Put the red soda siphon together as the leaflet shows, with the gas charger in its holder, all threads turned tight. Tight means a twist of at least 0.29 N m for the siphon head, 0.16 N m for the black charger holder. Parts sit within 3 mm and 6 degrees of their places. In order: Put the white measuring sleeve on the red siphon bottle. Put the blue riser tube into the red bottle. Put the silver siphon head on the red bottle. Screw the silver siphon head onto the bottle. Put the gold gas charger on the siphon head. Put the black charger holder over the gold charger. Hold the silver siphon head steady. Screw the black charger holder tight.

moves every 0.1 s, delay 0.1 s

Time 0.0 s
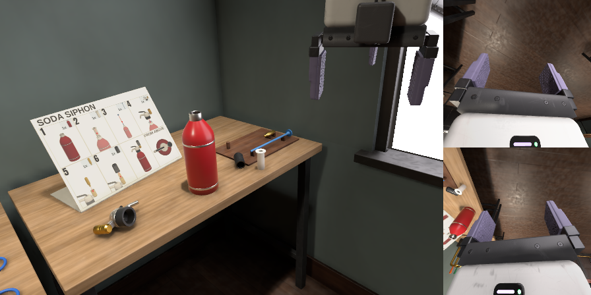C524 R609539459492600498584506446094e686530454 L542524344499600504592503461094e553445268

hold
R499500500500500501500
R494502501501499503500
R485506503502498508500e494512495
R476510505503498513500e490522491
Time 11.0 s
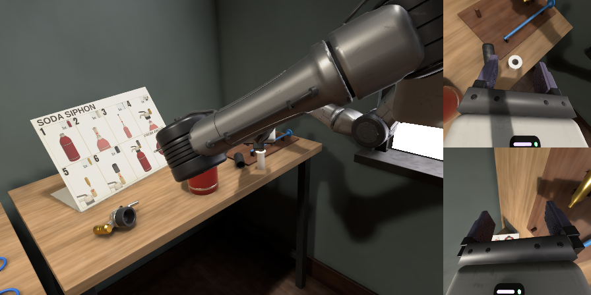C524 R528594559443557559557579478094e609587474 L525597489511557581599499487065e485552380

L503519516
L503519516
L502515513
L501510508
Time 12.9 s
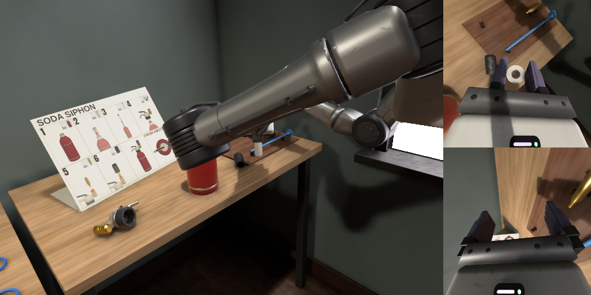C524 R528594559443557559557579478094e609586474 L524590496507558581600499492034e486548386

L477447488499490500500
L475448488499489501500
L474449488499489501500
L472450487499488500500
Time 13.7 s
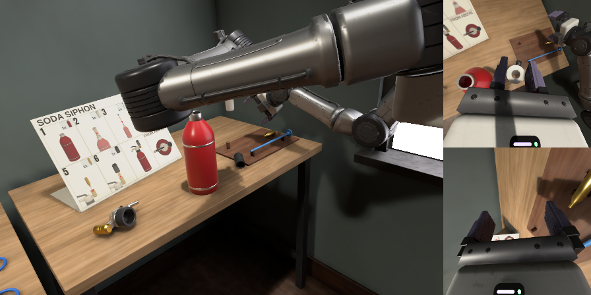C524 R528594559443557559557579478094e609586474 L500546484479560577596500526034e473524375

L453477476502480501500
L457492478502481501500
L466505482502485502500
L481513490501491501500
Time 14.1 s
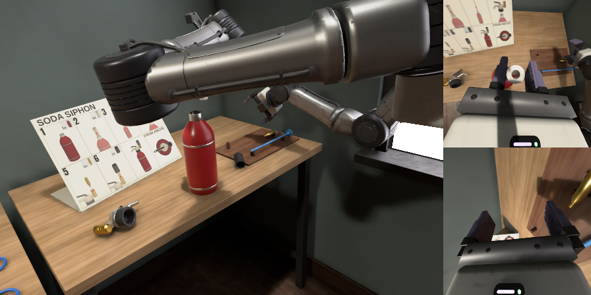C524 R528594559443557559557579478094e609586474 L481536473457558569585500552034e470519366

L493514496
L499509500
hold
hold
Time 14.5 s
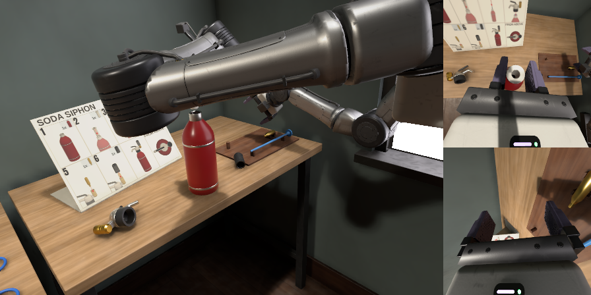C524 R528594559444557559557579478094e609586474 L476541470451557566581500559034e470522364

hold
L501503501501500500500
L501506501
L501509501501500500500
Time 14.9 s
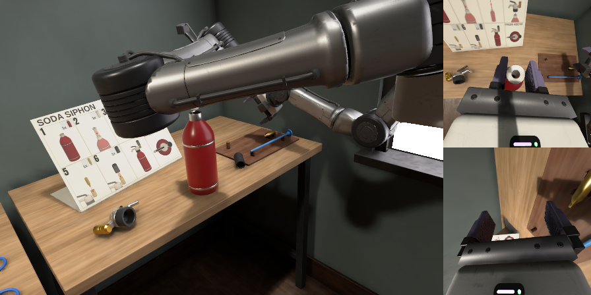C524 R528594559444557559557579478094e609586474 L477542471451556567581500559034e470523364

L500512501
L500516501
L500519500
L501522499
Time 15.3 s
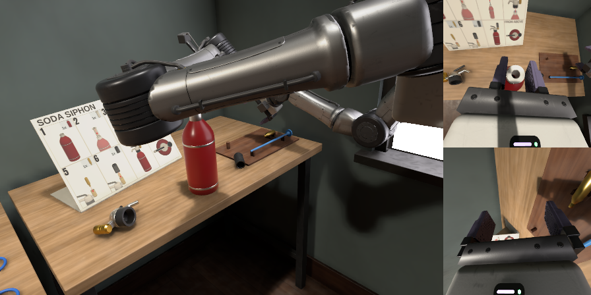C524 R528594559444557559557579478094e609586474 L477548471451556567581499559034e471526363

L500522500
L500519500
L500514499
L500509499
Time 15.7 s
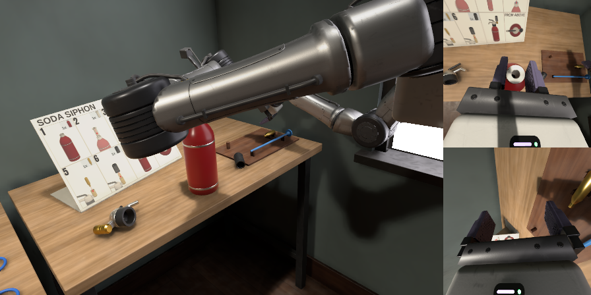C524 R528594559444557559557579478094e609586474 L477557471451556567581499559034e472531363

L500505500
L500502500
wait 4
L500500498
hold
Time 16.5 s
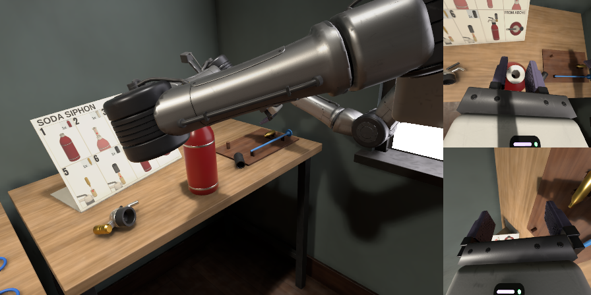C524 R528594559444557559557579478094e609586474 L477559471451556567581499559034e473532363

hold
L501500500
hold
L500500500500500500525
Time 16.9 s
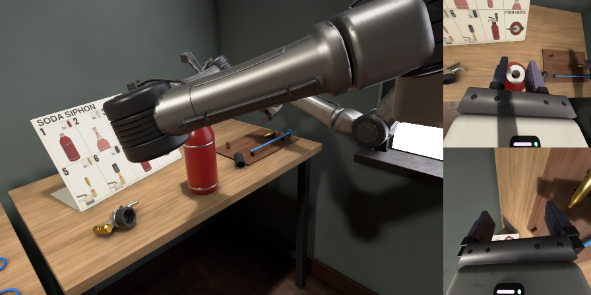C524 R528594559444557559557579478094e609586474 L477559471451556567581499559034e473532362

hold
hold
hold
hold
hold
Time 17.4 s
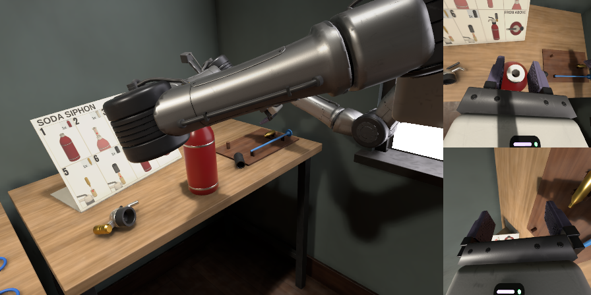C524 R528594559443557559557579478094e609586474 L477559471451556567581499559049e473532362

hold
hold
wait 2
R508501498496502497466 L502495497
R518502496491505494500 L505490493
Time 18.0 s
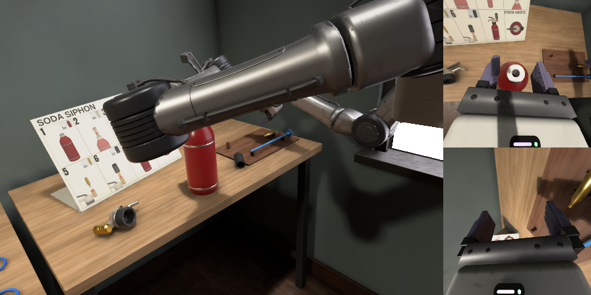C524 R528594559444558559557579477094e609586474 L477559471451556567581499559059e472532362

R529504495488507492500 L506484487
R538506493486508490500 L504483481500499501500
R544508492485509489500 L493495471498497502500
R547509491485510488500 L481510462497494503500
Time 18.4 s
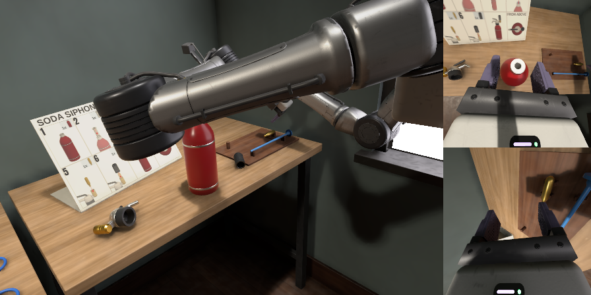C524 R542596556459575552563565457067e610587473 L479552464450555567580500560059e471529358

R545511491485510488500 L474520458496493503500
R541513492486510488500 L473524458496493503500
R533513494489509490500 L473526460496493503500
R524511496491508492500 L474529461496493503500
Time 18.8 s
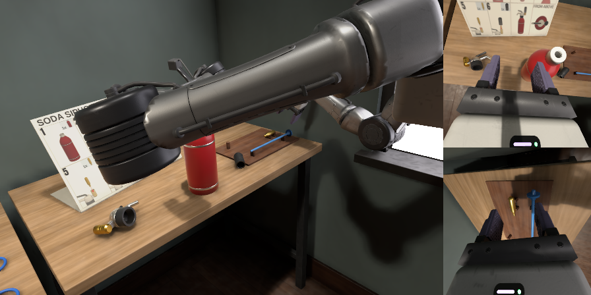C524 R561601553480590540565542436060e614589473 L468561445441556558573508568059e472529343

R512507498495505495500 L475531462497494503500
R503502500 L476532464497494503500
R500500500499500499500 L481528470497495502500
L486521478498496501500
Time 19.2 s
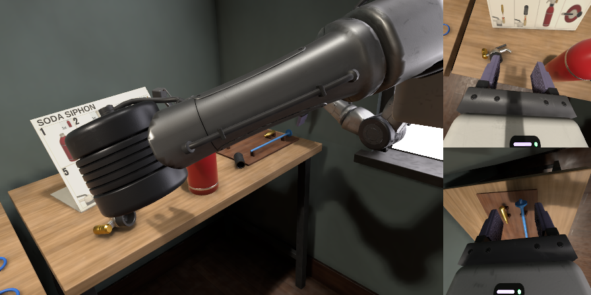C524 R565604552488593535563534430060e615589473 L458575429434557549566514574059e475531329

L492511489499498501500
hold
hold
hold
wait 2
